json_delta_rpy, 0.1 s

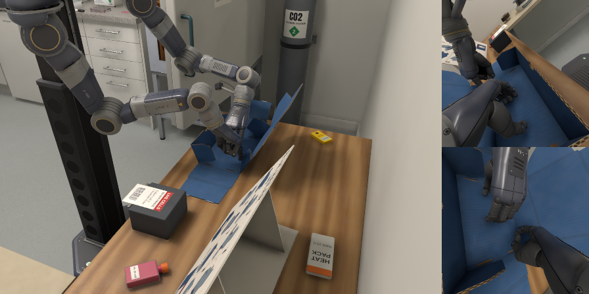R 482 -2 840, -6 -26 -96, 75 63 -22, 0, tips 32 78 95, 28 110 121, 5 40 64, -10 37 59, -22 38 54. L 453 139 817, 1 0 -100, 0 100 0, 54, tips 16 -13 124, 21 -85 125, 4 -79 125, -12 -81 122, -28 -83 109. Base. Camera 841 -853 1507, -33 76 -56, 92 39 -1

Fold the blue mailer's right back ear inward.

{"right": {"position": {"x": -2.9, "y": -11.4, "z": 0.8}, "rotation": {"roll": 2.1, "pitch": -0.2, "yaw": 3.3}}, "left": {"grip": 0.40}}
